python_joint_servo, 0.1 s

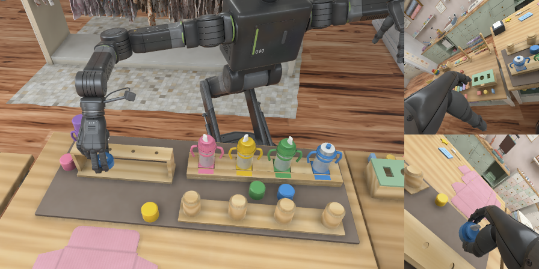R joints 116 102 -100 89 83 -64 1, 378 -657 155, -3 -4 -100, 97 -25 -2, 46, tips 14 17 124, 25 77 125, 6 78 125, -10 42 56, -22 42 51. L joints 117 63 -63 126 92 -105 62, 373 243 352, 0 0 -100, -100 0 0, 96, tips 15 12 123, 21 -106 124, 4 -106 125, -13 -107 122, -28 -104 102. Torso joints 229. Base. Camera 1028 -556 855, -67 20 -71, 30 95 -1
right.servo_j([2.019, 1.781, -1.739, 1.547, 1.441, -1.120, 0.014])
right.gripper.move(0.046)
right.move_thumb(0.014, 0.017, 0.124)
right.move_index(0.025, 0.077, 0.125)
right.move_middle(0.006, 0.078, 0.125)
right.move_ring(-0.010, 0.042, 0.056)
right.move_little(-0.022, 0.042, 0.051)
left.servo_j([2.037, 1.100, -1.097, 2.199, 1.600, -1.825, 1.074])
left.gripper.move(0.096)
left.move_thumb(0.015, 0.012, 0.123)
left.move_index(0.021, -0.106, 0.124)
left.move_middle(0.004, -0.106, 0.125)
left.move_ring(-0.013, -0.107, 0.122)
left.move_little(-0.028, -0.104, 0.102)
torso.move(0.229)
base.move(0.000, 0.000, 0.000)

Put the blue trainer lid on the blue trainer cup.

right.servo_j([2.008, 1.765, -1.700, 1.657, 1.498, -1.168, -0.035])
right.gripper.move(0.031)
right.move_thumb(0.016, 0.045, 0.117)
right.move_index(0.022, 0.063, 0.123)
right.move_middle(0.006, 0.063, 0.121)
left.servo_j([2.037, 1.099, -1.097, 2.199, 1.600, -1.825, 1.075])
